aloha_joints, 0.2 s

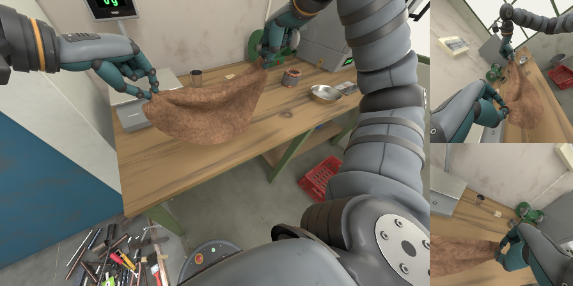R joints 100 67 -52 102 70 -109 45, 437 -345 1098, 7 1 -100, 93 -37 6, 0, tips 17 39 123, 16 57 124, 7 45 62, -10 43 56, -22 42 51. L joints 105 39 -73 100 111 -54 -4, 430 -34 1098, 13 -36 -92, -31 87 -38, 0, tips 15 -39 123, 16 -57 124, 6 -45 62, -10 -43 56, -22 -42 51. Torso joints 628. Camera 123 -35 1264, 56 -28 -78, -44 -90 0
[1.832, 0.674, -1.270, 1.745, 1.938, -0.943, -0.078, 0.00, 0.015, -0.039, 0.123, 0.016, -0.057, 0.124, 0.006, -0.045, 0.062, -0.010, -0.043, 0.056, -0.022, -0.042, 0.051, 1.750, 1.170, -0.905, 1.772, 1.222, -1.903, 0.780, 0.00, 0.017, 0.039, 0.123, 0.016, 0.057, 0.124, 0.007, 0.045, 0.062, -0.010, 0.043, 0.056, -0.022, 0.042, 0.051, 0.628]

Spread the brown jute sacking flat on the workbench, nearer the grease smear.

[1.877, 0.613, -1.297, 1.843, 1.856, -0.868, 0.104, 0.00, 0.016, -0.046, 0.121, 0.017, -0.049, 0.122, 0.006, -0.046, 0.062, -0.010, -0.042, 0.056, -0.021, -0.041, 0.051, 1.755, 1.312, -0.871, 1.791, 1.287, -1.887, 0.651, 0.00, 0.016, 0.044, 0.121, 0.017, 0.051, 0.122, 0.006, 0.045, 0.063, -0.011, 0.043, 0.056, -0.022, 0.042, 0.051, 0.629]
